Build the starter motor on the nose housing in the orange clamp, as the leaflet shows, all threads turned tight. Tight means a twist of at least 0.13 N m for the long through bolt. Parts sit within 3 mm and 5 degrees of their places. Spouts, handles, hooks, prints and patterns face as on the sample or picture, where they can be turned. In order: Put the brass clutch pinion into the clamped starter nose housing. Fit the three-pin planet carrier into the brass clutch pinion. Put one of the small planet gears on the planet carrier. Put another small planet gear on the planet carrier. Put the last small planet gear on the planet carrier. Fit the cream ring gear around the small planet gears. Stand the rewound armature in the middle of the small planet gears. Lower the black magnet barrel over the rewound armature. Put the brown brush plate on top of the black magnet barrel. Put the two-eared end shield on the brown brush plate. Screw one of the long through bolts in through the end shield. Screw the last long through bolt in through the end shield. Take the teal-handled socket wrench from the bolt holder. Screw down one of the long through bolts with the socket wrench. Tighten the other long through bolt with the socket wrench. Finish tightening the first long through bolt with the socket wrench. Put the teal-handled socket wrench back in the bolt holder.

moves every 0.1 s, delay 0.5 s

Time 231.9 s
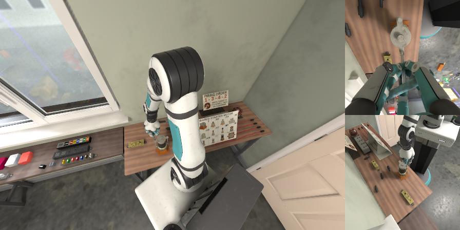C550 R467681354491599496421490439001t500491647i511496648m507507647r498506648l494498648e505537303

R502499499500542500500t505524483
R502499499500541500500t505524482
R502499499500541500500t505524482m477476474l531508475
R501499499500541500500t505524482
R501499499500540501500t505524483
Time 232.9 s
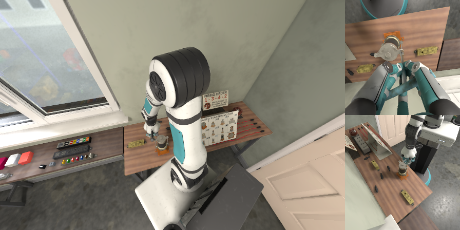C550 R468681354496599510442489581002t500491646i511496648m507507647r498506648l494499648e506536299

R501499499500547500500t505524482l532506475
R501499499500549500500t505524483
R501499499500551500500t505524483
R500499500500554501500t505524483i475510482r517470471
R500500500500557501500t505524483
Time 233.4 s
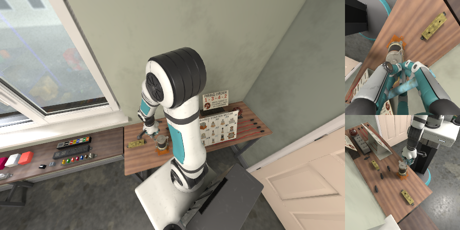C550 R469681353504599510517490598002t500490647i511496648m507507647r498506648l493499648e504537299

R500500500500559500500t505524483m477477475l532506475
R500499500500560500500t505524483
R500499500500561500500t505524483i475509483m477476474r518469471l532510474
R501499500500561500500t505524483l530510476
R501499500500558500500t505524483
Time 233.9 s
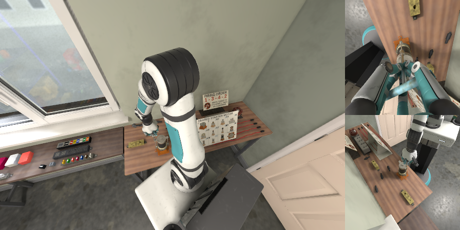C550 R468681353510599502590490542002t500490647i511496648m507507647r498506648l493498648e501538303

R501494500500538500500t505524483r518469470
R502490500500513501500t505524483
R501491500499483503500t505524483m477477474l530509475
R501496500498460504500t505524483
R501499500498450505500t505524483
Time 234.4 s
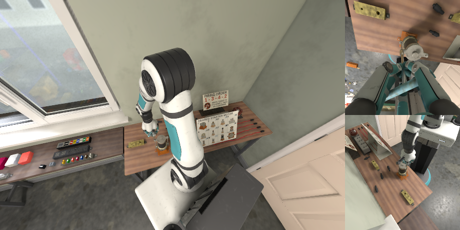C550 R468681352507599492578490438001t500490647i511496648m506507647r498506648l494499648e501539306

R501499500498448506500t505524483m477477475
R501499500498448506500t505524483
R502499500498448506500t505524483
R502499500498447505500t505524483l531509475
R501499500498447505500t505524483r518468469
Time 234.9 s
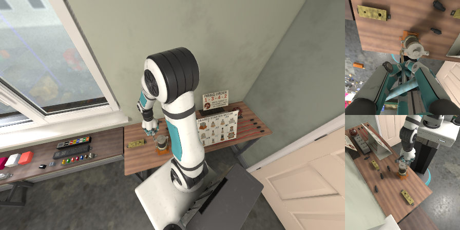C550 R468679353505599491595493469001t500491646i512496648m507507647r498506648l494498648e502538304

R501499500498448506500t505524483i476509483l532510474
R501499500498448506500t505524483i474509481m476476473r517472475l530509476
R502499500499447506500t505524483
R501499500499447506500t505524483
R501499500499448506500t505524483i475509482r517472474
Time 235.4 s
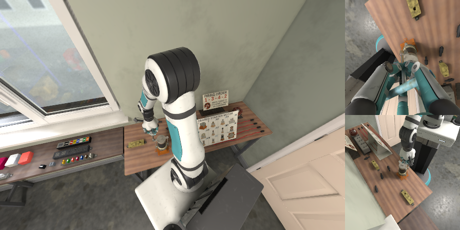C550 R468679353503600491580503560001t500491646i512496648m506507647r498506648l494498648e503538304

R501499500499448506500t505524483
R502499499500447506500t505524483m476476474
R502499499500447506500t505524483l531508476
R501499500500448506500t505524483
R501499500500448506500t505524483l531508475
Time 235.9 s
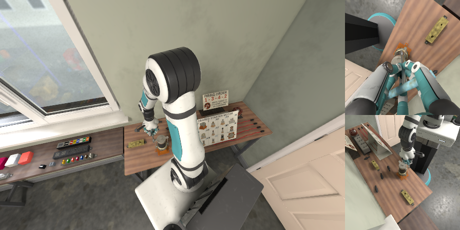C550 R468679353501600490495510599002t500491646i511496648m506507647r497506648l494499648e503538304

R501499500500448506500t505524483
R501499500500448506500t505524483
R501499500501449506500t505524483r518472473
R502499500501450506500t505524483
R502499499501450506500t505524483i475508482m476476473
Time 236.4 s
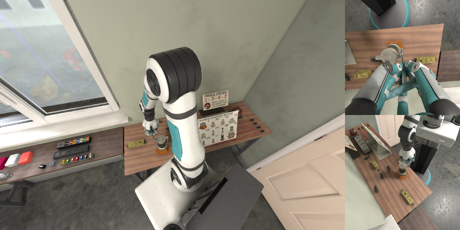C550 R468679353500600490415505552002t500491646i511496648m506508648r497507648l494498648e503538304

R501499500501450505500t505524483l532506475
R501499500502450506500t505523483
R501499500502449506500t505524483
R502499500502449506500t505524483
R501499500501452505500t505524483
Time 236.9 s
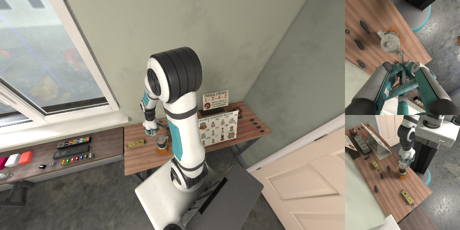C550 R468679353498599490408494462001t500491646i512496648m506508648r497506648l494498648e504538304

R501499499501469504500t505524483
R501499499501488502500t505523483i474508482
Rt505523483
R501499500500500500500t505524483
R501499500t505524483l532506475
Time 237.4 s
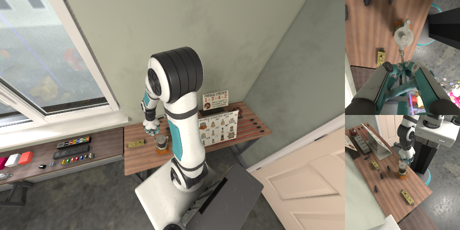C550 R467679353497599490475489404001t500491646i512496648m506508648r497506648l494498648e504538304

R501500500499498500500t505524483
R501501500498497500500t505524483r519471472l531508475
R501504501t505524483i475508482
R501506501500502500500t505523483l530508476
R502504500500520500500t505523483
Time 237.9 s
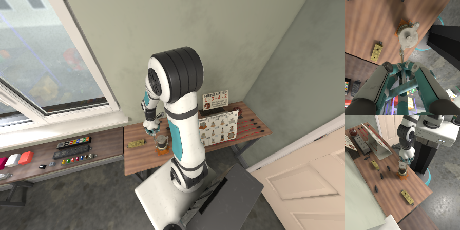C550 R467679353496599490486490402002t500491646i511496648m506508647r497506648l493499648e504538304

R502501500500542500500t505523483
R503499500500554500500t505523484
R503499499500556500500t505523483
R502499500500554500500t505523484
R502499500500552500500t505523484l531508476
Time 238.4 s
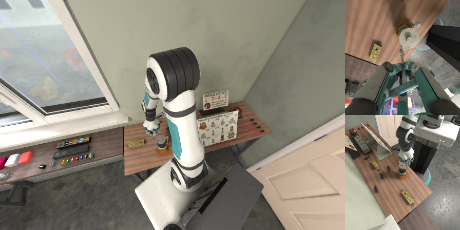C550 R467681353495599489477488403002t500491646i511496648m506508648r497506648l494499648e503539306

R502499499500549500500t505523484
R502499499500546500500t505523484l531507476
R502499499500543500500t505523484
R502499499500541500500t505523484
R501499499500540501500t505523483l531508475
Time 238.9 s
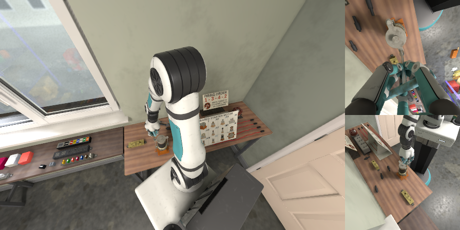C550 R468681354488599498407488466002t500491646i511496648m506508648r498507648l494499648e506537303

R501499499500539501500t505523483l531507475
R502499499499539500500t505523483l532506475
R501499499499539500500t505523484r519470471l532509474
R501499499500539500500t505523484l530509476
R501499499500539500500t505523484
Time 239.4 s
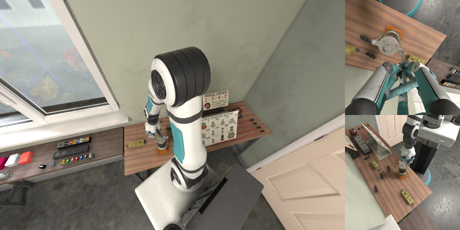C550 R468681354490599507410488542002t500491647i511496648m506507648r498507648l493499648e507536299

R501499499500539500500t505523484
R501499499500540501500t505523484l531510474
R501499499500541501500t505523484l531507476
R500499499500543500500t505523484l530508476
R500499499500546500500t505523484
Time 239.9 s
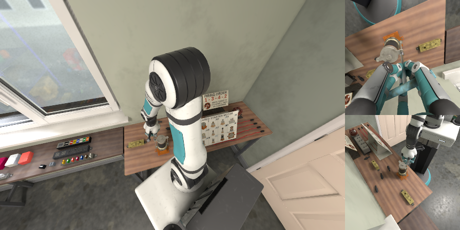C550 R468681353497599511460489591002t500491646i512496648m507507648r498507648l494498648e506536298

R500499500500548500500t505523484
R501499500500550500500t505523484l531509474
R500499500500553500500t505523484i474508482r517472475l530509476
R500499499500556500500t505523484
R500499500500556500500t505523484
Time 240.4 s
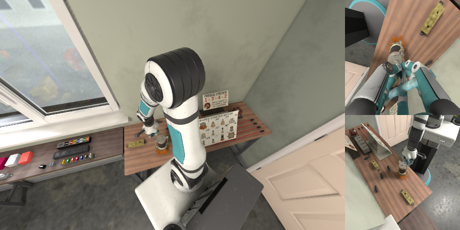C550 R468681353506599510535488593002t500491647i511496648m507507648r498507648l493499648e503537300

R501499500500556501500t505523484r517472474l531508476
R501499501500556501500t505523484
R501499501500556500500t505523484
R500499501500556500500t505523483m475476472l531508475
R501496500500544500500t505523484
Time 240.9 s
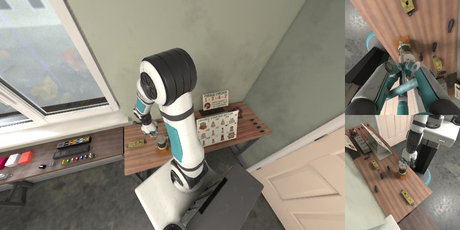C550 R468681353512599501597488523001t500491646i512496648m506508648r498506648l494499648e500538304

R502491500500522500500t505523484l530509476
R501489500499495501500t505523484r518472474
R501493499498470503500t505523484
R501498500497455505500t505523483l531507475
R501500500497450506500t505523484l530508476
